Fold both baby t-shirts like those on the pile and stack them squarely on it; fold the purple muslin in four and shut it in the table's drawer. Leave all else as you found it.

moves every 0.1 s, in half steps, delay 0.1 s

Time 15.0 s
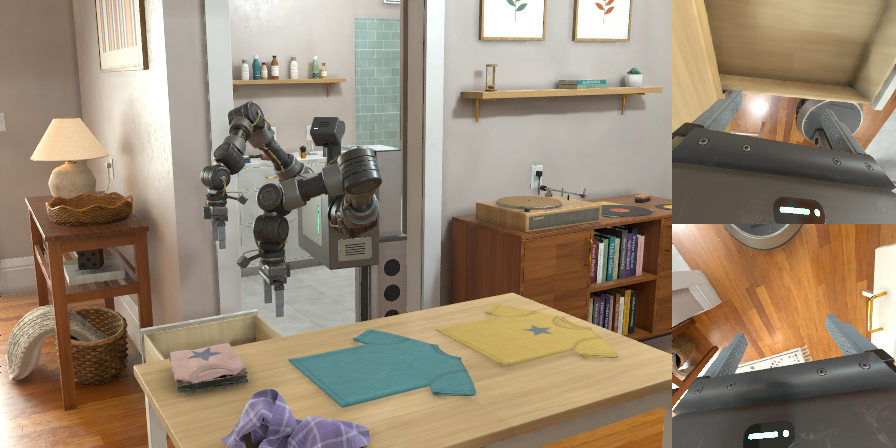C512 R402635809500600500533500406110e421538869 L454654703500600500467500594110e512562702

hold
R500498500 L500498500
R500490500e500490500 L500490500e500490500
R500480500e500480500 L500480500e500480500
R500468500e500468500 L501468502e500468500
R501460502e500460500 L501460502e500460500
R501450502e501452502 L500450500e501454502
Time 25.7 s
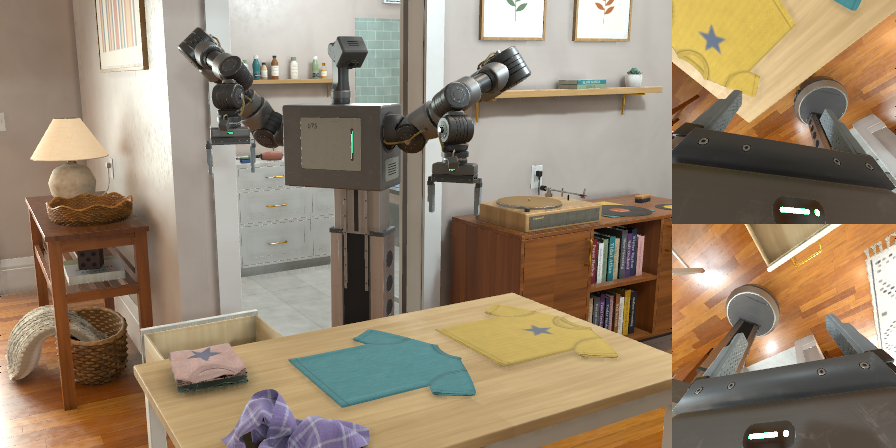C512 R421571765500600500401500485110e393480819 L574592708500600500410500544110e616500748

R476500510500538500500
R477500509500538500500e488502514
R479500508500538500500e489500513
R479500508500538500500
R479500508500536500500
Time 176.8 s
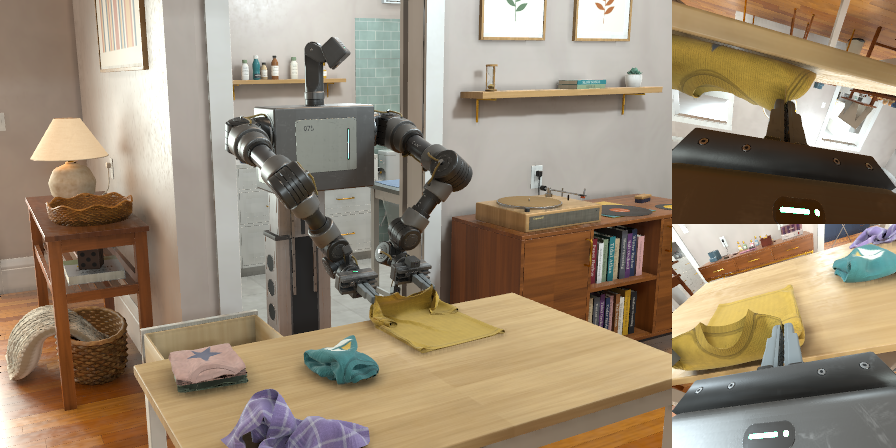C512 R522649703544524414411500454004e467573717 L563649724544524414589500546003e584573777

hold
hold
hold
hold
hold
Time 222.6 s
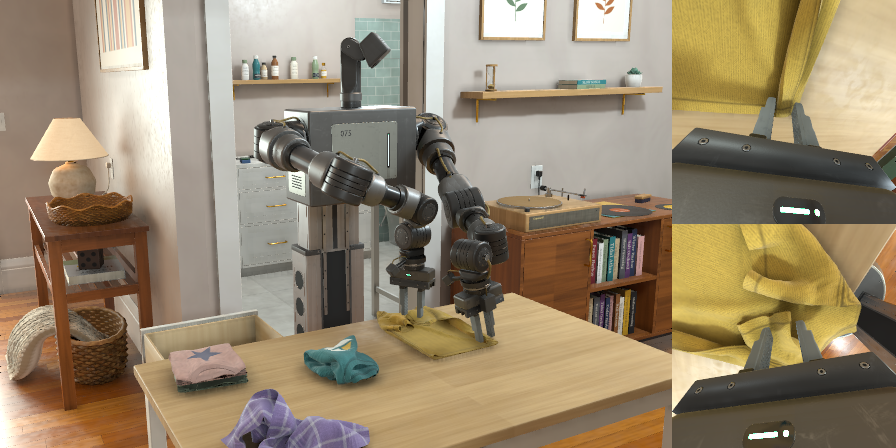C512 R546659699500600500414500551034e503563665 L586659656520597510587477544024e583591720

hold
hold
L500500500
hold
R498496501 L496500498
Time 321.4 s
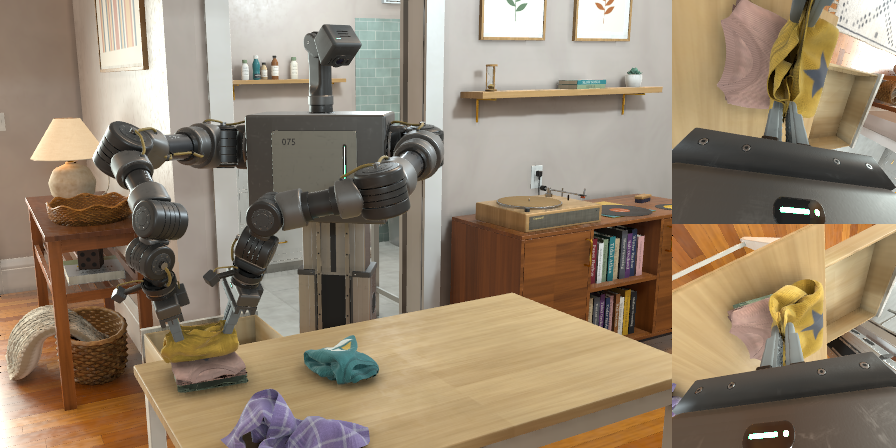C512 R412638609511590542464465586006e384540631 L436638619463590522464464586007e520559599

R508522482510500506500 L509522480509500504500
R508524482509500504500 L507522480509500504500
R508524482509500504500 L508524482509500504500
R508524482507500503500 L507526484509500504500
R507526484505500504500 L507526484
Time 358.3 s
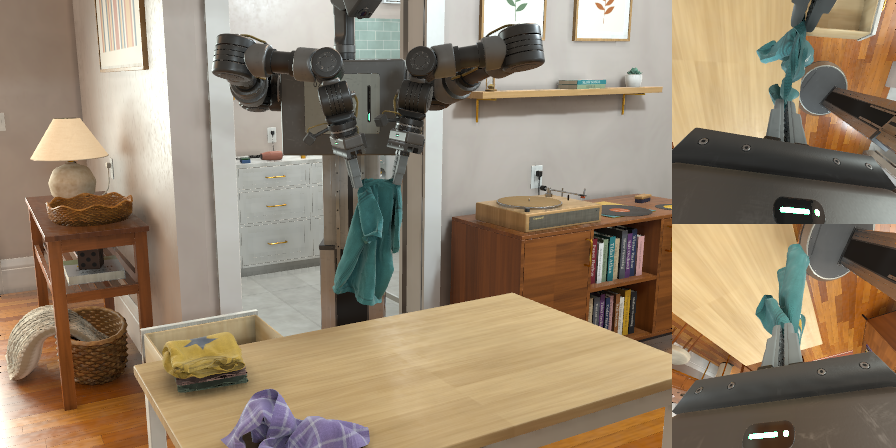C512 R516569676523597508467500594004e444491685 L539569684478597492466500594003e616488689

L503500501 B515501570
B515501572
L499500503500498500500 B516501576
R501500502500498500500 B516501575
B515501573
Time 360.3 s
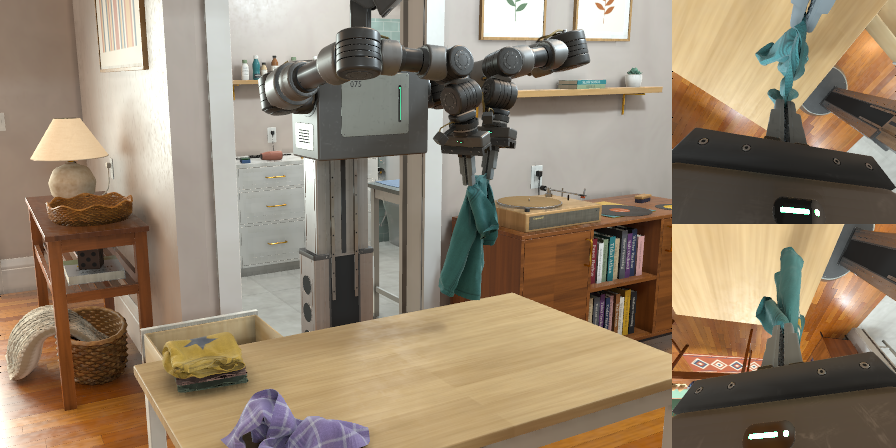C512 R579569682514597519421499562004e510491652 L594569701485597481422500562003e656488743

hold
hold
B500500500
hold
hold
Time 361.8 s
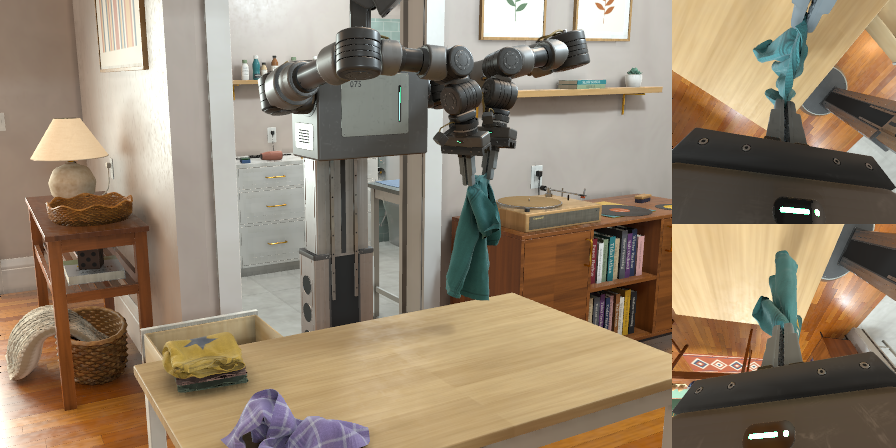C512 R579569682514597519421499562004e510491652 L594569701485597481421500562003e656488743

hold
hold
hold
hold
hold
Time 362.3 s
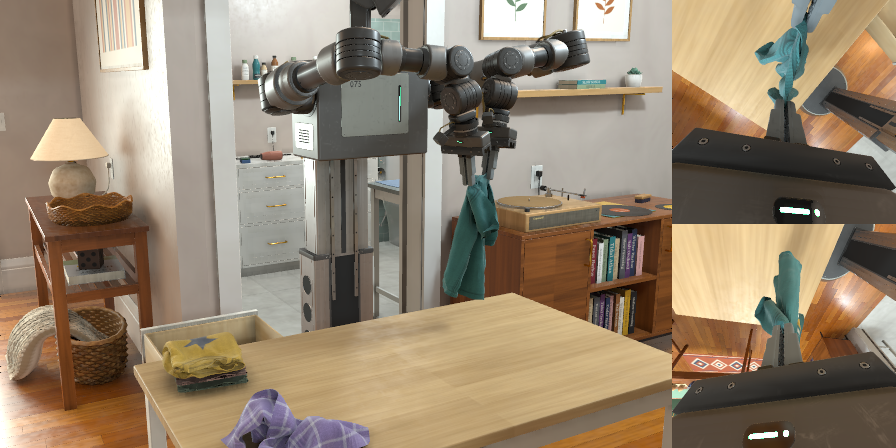C512 R579569682514597519421499562004e510491652 L594569701485597481421500562003e656488743

hold
hold
hold
hold
hold
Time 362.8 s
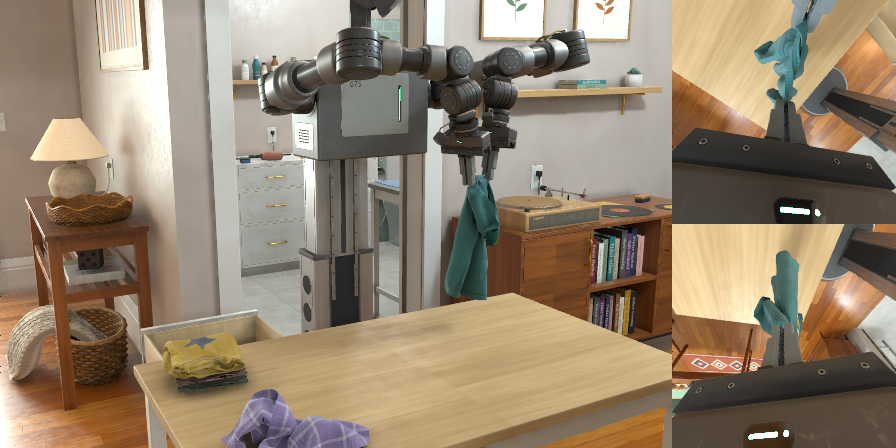C512 R579569682514597519421499562004e510491652 L594569701485597481421500562003e656488743

hold
hold
hold
hold
hold
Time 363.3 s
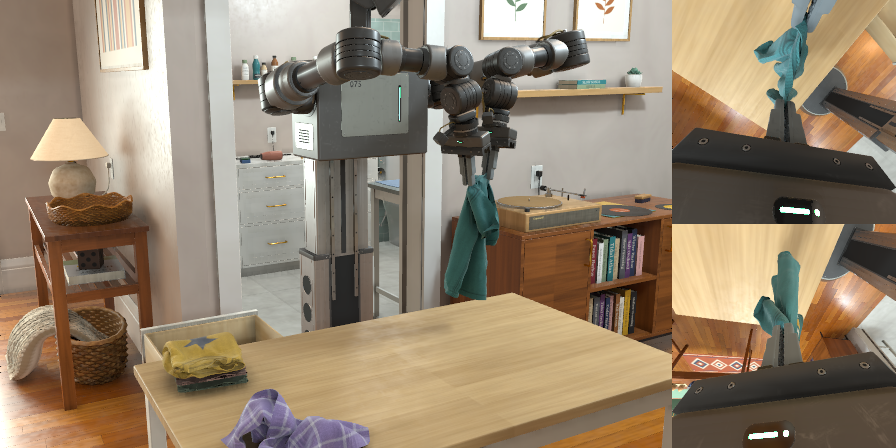C512 R579569682514597519421499562004e510491652 L594569701485597481421500562003e656488743

hold
hold
hold
hold
hold
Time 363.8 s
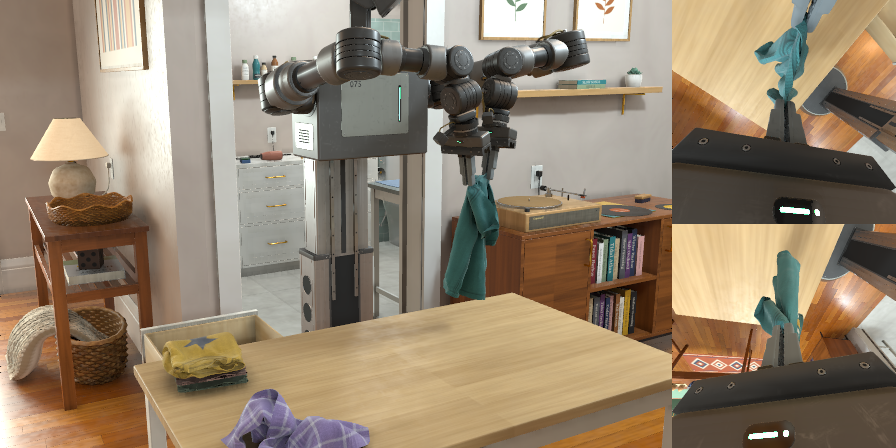C512 R579569682514597519421499562004e510491652 L594569701485597481421500562003e656488743

hold
hold
hold
L499500498
R499500494500502500500 L499500494500502500500
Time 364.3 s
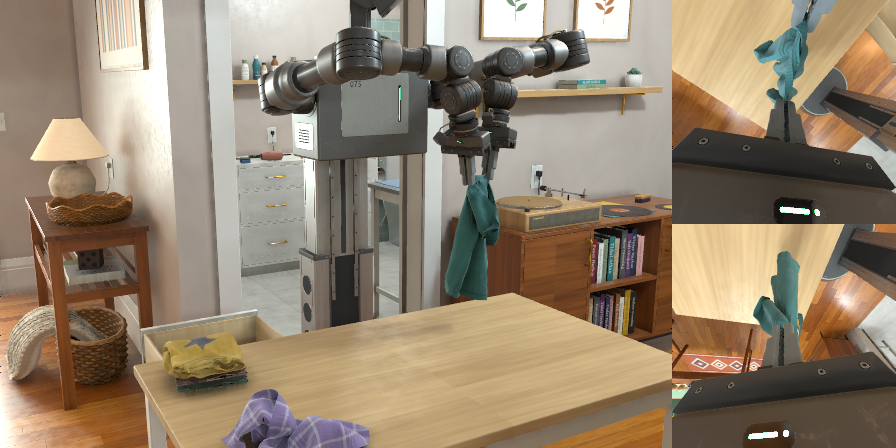C512 R579569682514597519421499562004e510491652 L594569701485597481421500562003e656488743

R499500487499504498500 L500500484499504498500
R495500473498506497500 L499500468499506498500
R493500460496508498500 L499500452496508498500
R492502447496512498500 L499502440495512496500
R492502440495514496500 L499502431495514496500
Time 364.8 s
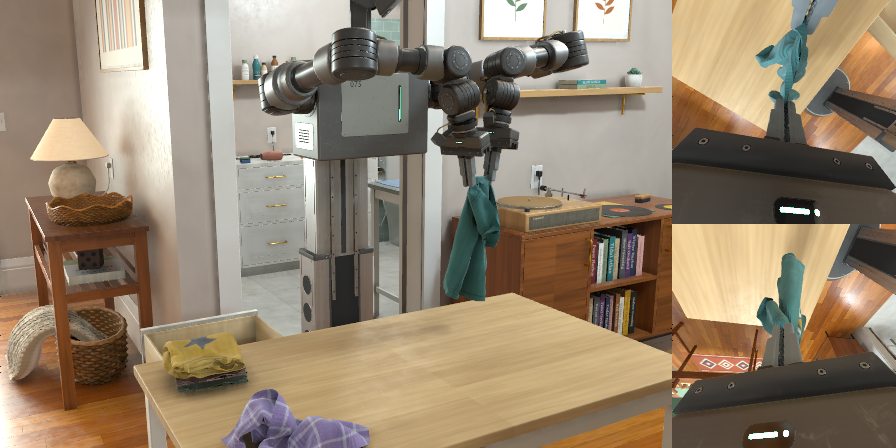C512 R578569676517597517424501565004e508491650 L594569694485597480425502566003e654489740

R492502440494516494500 L497502429495514496500
R491502438494516494500 L497504429495514496500
R490504441495516496500 L497506429494516494500
R490504441495514496500 L497506429492516495500e472502465
R491506442495514496500 L497506429492516495500e471498466
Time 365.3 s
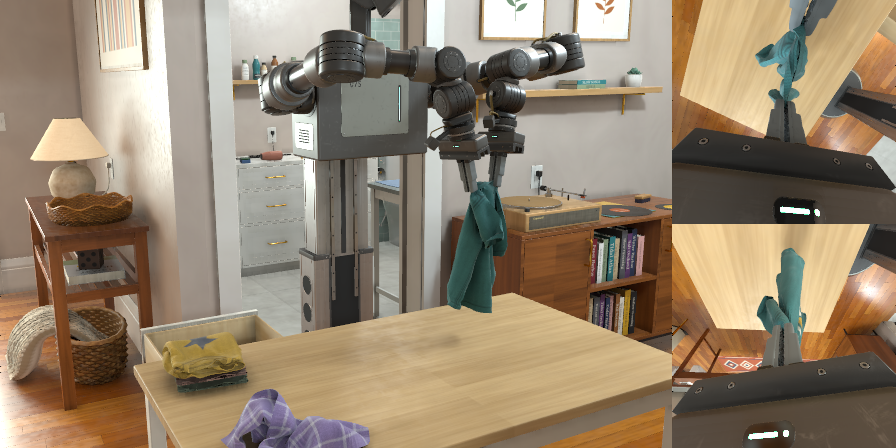C512 R576570661522597511434507575004e501492646 L594570676486597479434507575003e648491731

R489506439494516494500 L497506429493514497500
R490510436495516496500 L495508426495514496500
R488512433495514496500 L495512421495514496500
R489516430495514496500 L496518419493514497500
R489520430493514497500 L498522418493514497500
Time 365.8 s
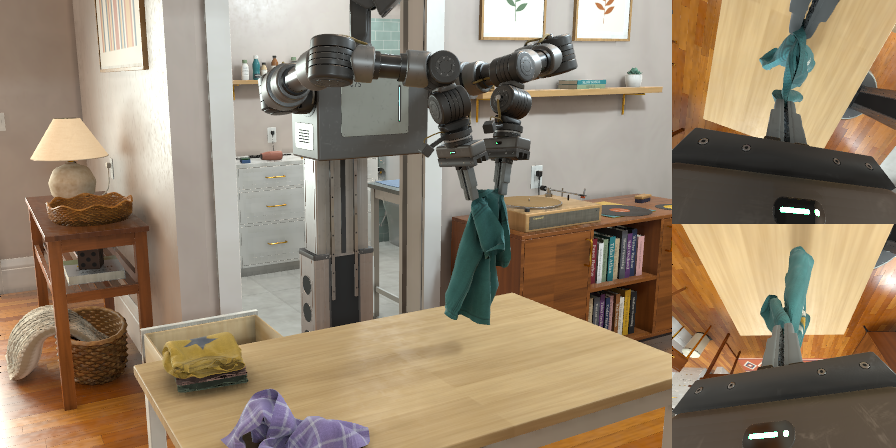C512 R574572645527596504444512582004e496495643 L593572658486596477444512582003e640492722

R488526437493514497500 L495526426493514497500
R490530448493514497500e489516493 L495530438493512497500
R489534467495512496500e489518493 L494534462493510497500
R490538487495510496500 L493538484493508497500
R489550509 L491550508493506497500
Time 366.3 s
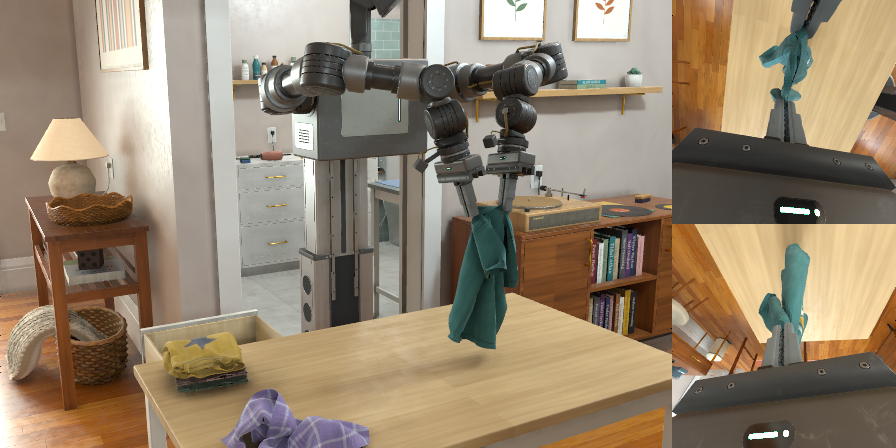C512 R571580632529596497453517587004e492499641 L592580643486596474453516587003e631497713

R488560526495502499500 L487558524493502497500
R485562534495500499500 L484564535e516534507
R482560536495500499500 L483562538496500498500
R480556537496500498500 L481556539496500498500
R480554540496500498500 L480552540496500498500
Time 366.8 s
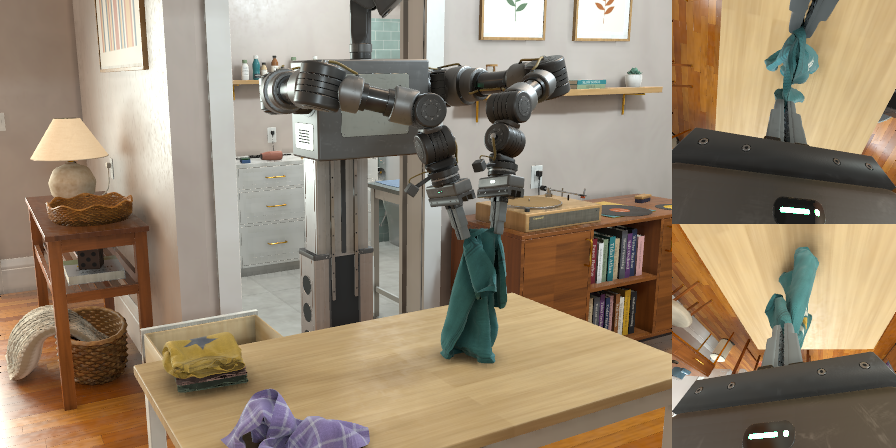C512 R568594639531595493455521587004e489508639 L589594649488595471455521587003e633506714

R479552543496500498500 L479550543496500498500
R478550546496500498500 L478550546496500498500
R478548546496500498500e492528498 L479548547495500499500
R477546547496500498500 L477548547
R477544547496500498500 L477546547497502499500
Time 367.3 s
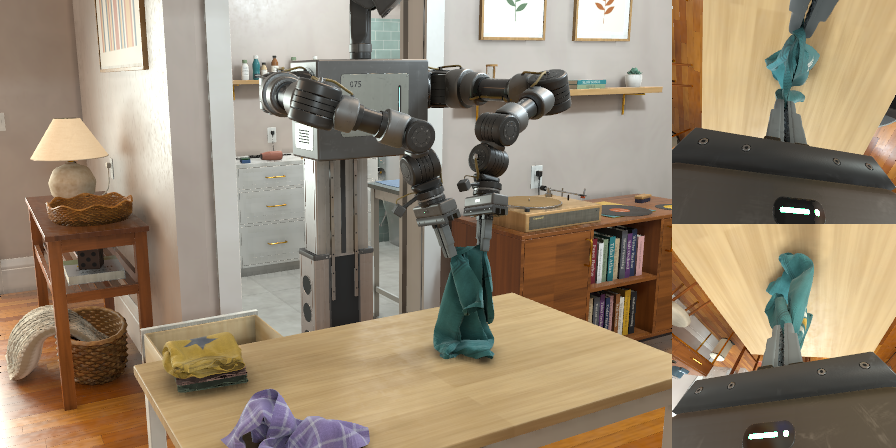C512 R562607649532594490456525586004e486517638 L583606660490594467455525586003e636515715

R473548549496500498500 L475548548496502498500e497530499
R476546545496500498500 L477546547496500498500e496534500
R477546547496500498500 L477546547496500498500e496536500
R478546546496500498500 L477546547496500498500
R478548548495500499500 L477546547493500497500
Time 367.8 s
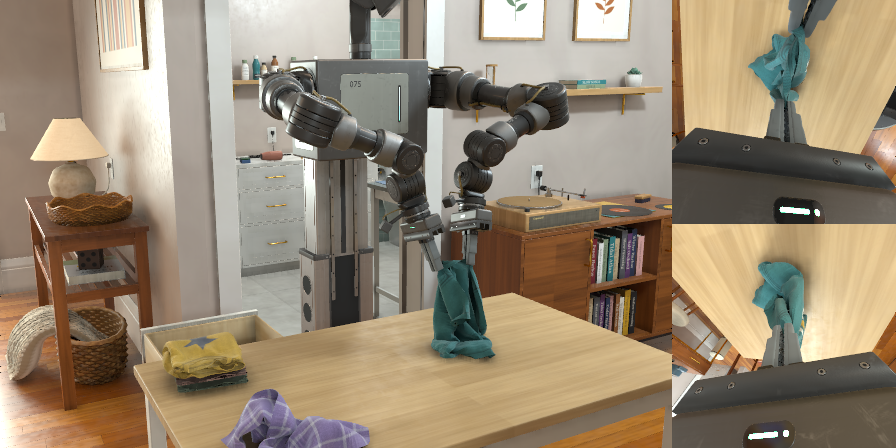C512 R556618661534593487456528585004e485526639 L577618671491593465456528585003e635524715

R477546547495500499500 L477546547493500497500
R477546547493500497500 L478546548493500497500
R476546545 L477546547
R475544548495500496500e504544514 L477544547496500498500
R475544548493500497500e507546516 L477544547495500496500
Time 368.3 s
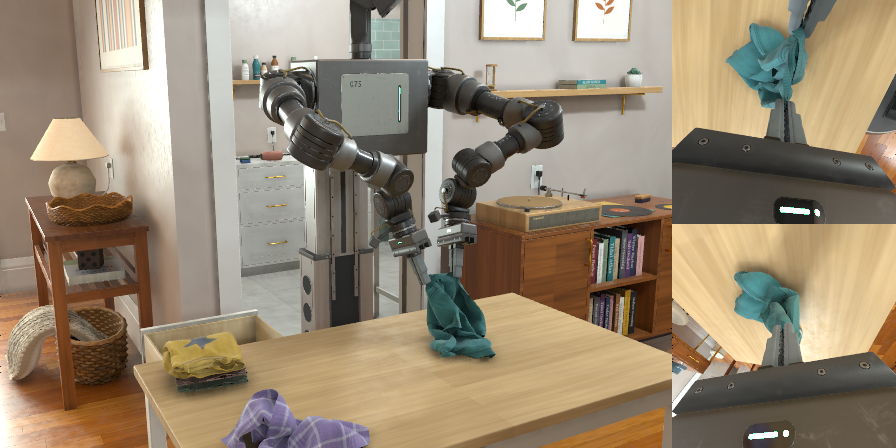C512 R551630672536592483457533584004e486538642 L572630683493592461457533584003e633535716

R475544548e507548519 L475542548493500497500
R475542548495500499500 L476542549493500497500
R476540549493500497500 L476542549495500499500
R474540550 L476542549493500497500e481550511
R474540550496500498500 L474540550e478548511
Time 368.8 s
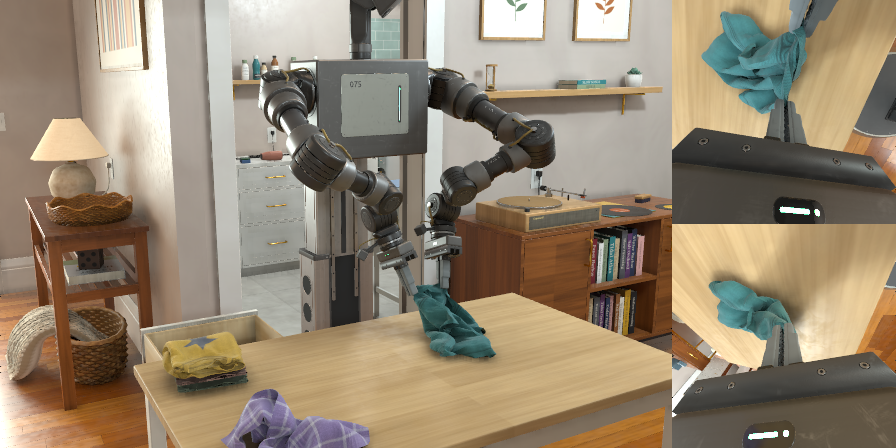C512 R544640684538590478457538582004e487550646 L565640695495590456457538582003e629549718

R474540550495500496500 L474538550495500496500e477550512
R474538550493500497500 L475538552495500496500e479550515
R472536551493500497500 L473536553493500497500e475544513
R473536553495500499500 L473536553495500499500e470536504
R473536553495500499500 L473536553495500499500
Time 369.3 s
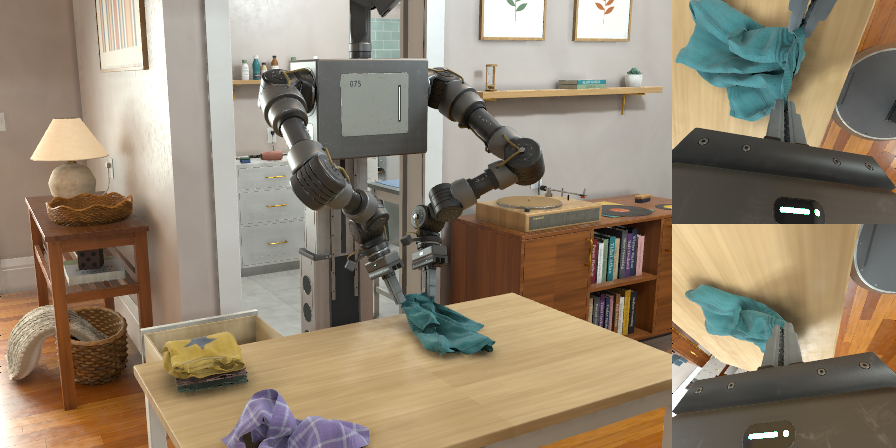C512 R538650696540588474458542580004e487562653 L559650707497588452458542580003e623560722

R473534553495500496500 L475534552493500497500
R475530548495500496500 L475530548
R478524541496500498500 L478524541496502498500
R484518533497500499500 L484518533
R489512521 L489510521497500499500
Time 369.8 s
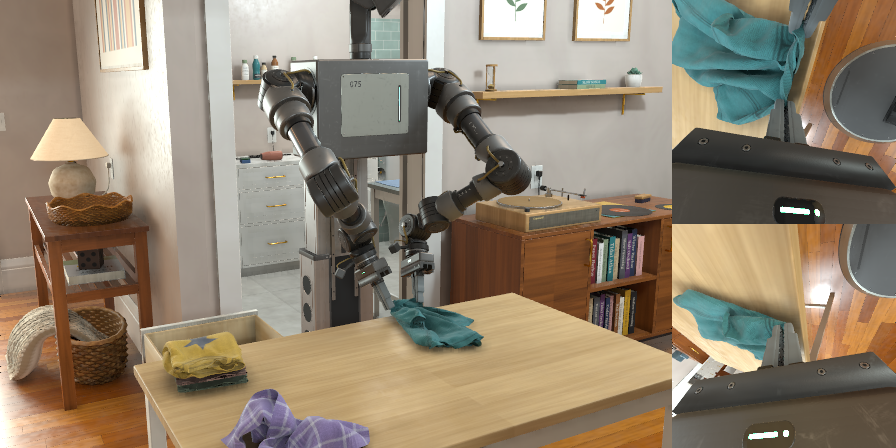C512 R532657708542586471460546579004e495568660 L553657719499586449460546579003e612567720

L494506510
R498502504
hold
hold
hold
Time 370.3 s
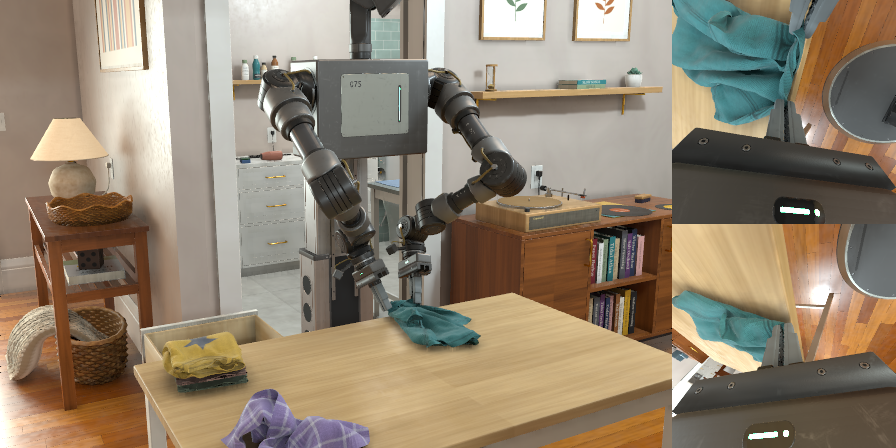C512 R531658710542586471460547579004e497570662 L552658721499586448459547578003e609568719

R499502505503500501512 L497502507503500501512
R494506510507500503527 L496506512505500501527
R492508514508500505500 L493508516508500502500
R492508514508500505527 L492508514509500504517
R492506514507500503500 L492506514509500504500
R493506516507500503500e494506501 L492506514508500505500
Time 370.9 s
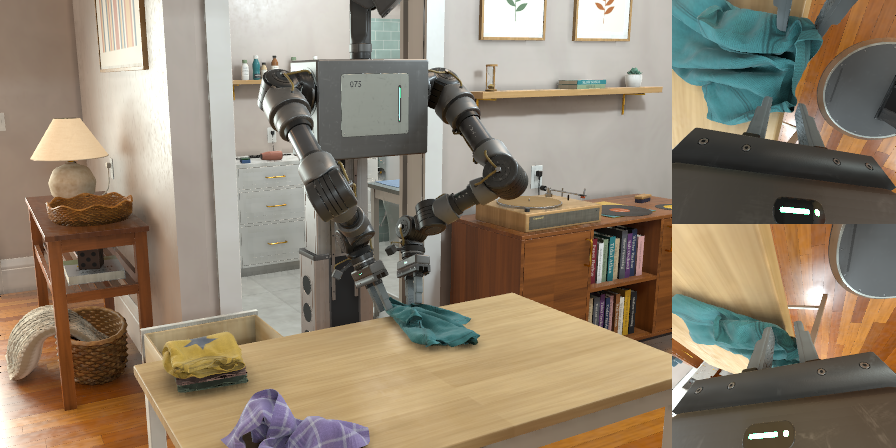C512 R530660712540588475458542581034e494571662 L551660723498588453459542581034e611571722

R495506515509500504500e491506501 L494504513508500505500
R494504513509500504500e486506499 L496504512508502505500e504500502
R493504511508500505500e485506498 L494504513509500504500e507504508
R493504511508500505500e484508500 L493504511508500505500e505504509
R494504513508500505500e479510501 L494504513508500505500
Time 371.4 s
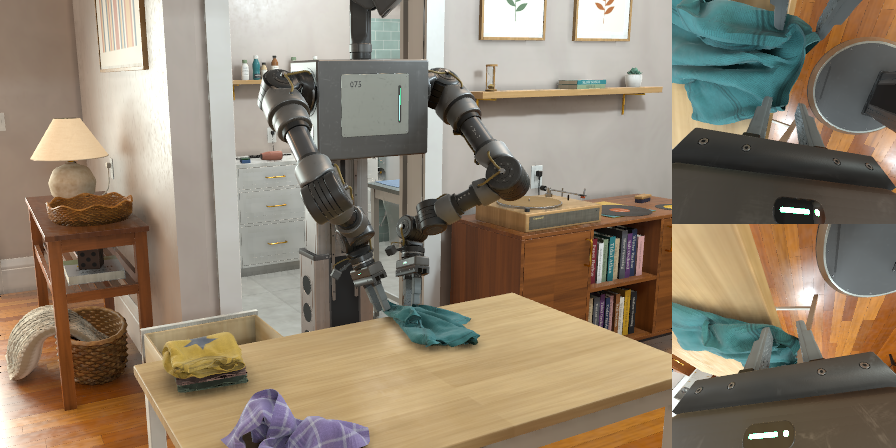C512 R528661716537591481457535583034e490573663 L549661727494591459457534584034e614572725

R492502514509500504500e469514500 L495504515509500504500e517514525
R492502514509500504500e466516502 L493502516509500504500e521520532
R494502513509500504500e469516502 L492502514509500504500e521522536
R493502516508500505500e475512505 L492500514507500503500e515518529
R493500516507500503500e482510506 L492500514507500503500e516516530
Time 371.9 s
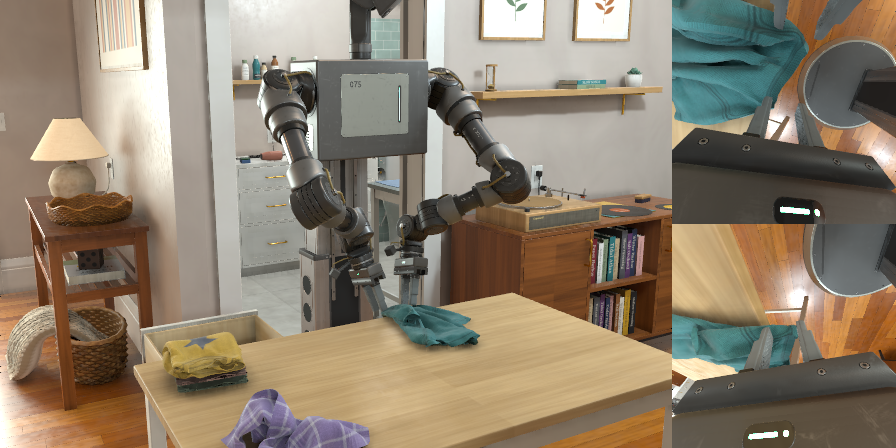C512 R526662719534593487456527585034e484576663 L548662730491593465456527586034e617575730

R493500516507500503500e488508503 L493502516508500505500e513516530
R492500514507500503500 L492500514508500505500e512516528
R496500509507500503500 L494500510e509510518
hold
hold
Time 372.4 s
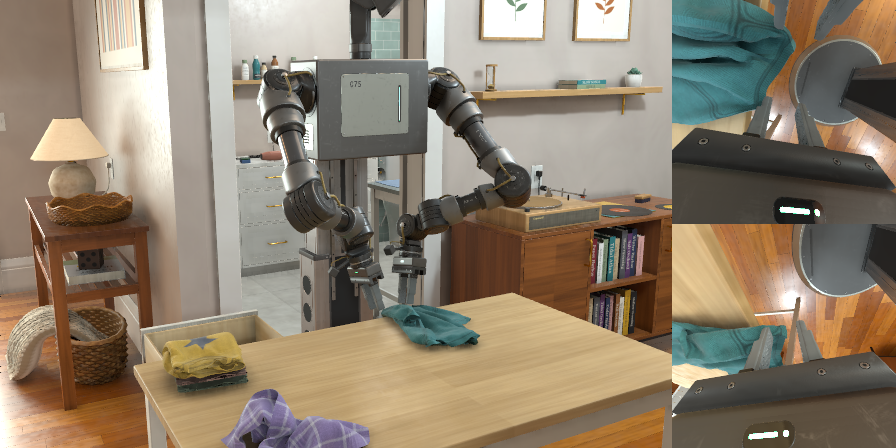C512 R525662722531595493455521587034e481578664 L546662733488595471455521587034e620579737

hold
hold
hold
L497500499
hold
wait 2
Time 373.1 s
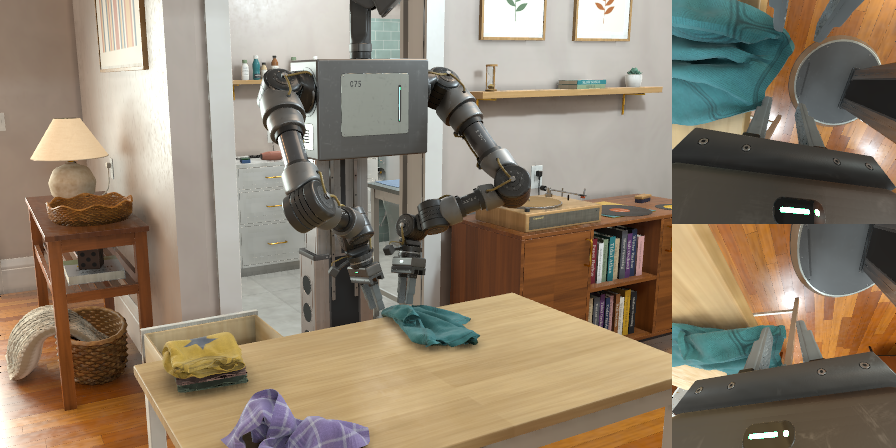C512 R525662722531595493455521587034e481578664 L545662733488595471455521587034e620579737

R499490503501500502500 L499490503504500500500
R499480503501502506500 L499478503508500498500
R498466501504502511500e516512516 L501466502512500497500e477514500
R498458497504502514500e554494512 L504458500514498496500e459496462
R501454490505502516500e583468499 L509452495516498495500e451470429
